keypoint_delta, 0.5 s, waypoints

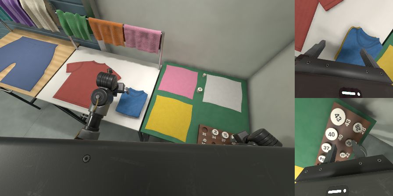R 469 698 93, 15 99 6, 36 0 -93, 47. L -179 659 398, 1 96 29, 100 0 -4, 110. Base. Camera 1563, 0 88 48, 100 0 0

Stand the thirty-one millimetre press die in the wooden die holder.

R450499696478501499507501515 L500500501500501500500501500 B500500500
